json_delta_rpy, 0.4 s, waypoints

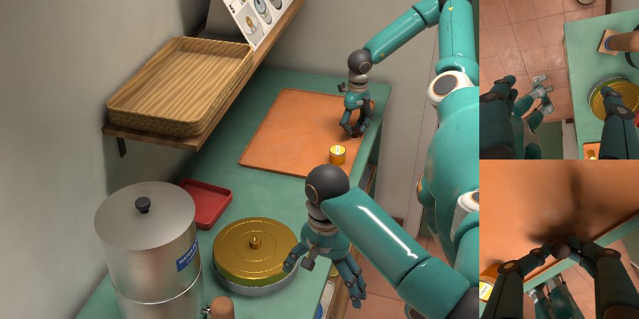R 321 -456 31, 1 1 -100, -71 -70 -1, 22, tips 0 -19 145, 12 20 146, -12 20 146. L 384 338 227, 0 0 -100, 92 -40 0, 126, tips 0 75 145, 12 -74 147, -12 -74 147. Camera 372 1082 1087, 16 -78 -61, -99 -16 -6

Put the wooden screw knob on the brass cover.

{"right": {"position": {"x": 5.3, "y": 13.6, "z": 28.5}, "rotation": {"roll": 0.0, "pitch": 0.0, "yaw": 2.0}, "grip": 0.06, "thumb": {"thumb_x": 0.0, "thumb_y": 19.6, "thumb_z": -8.0}, "index": {"index_x": 0.0, "index_y": -15.9, "index_z": -5.1}, "middle": {"middle_x": 0.0, "middle_y": -16.9, "middle_z": -6.0}}, "left": {"position": {"x": 0.0, "y": -0.2, "z": 0.0}}}
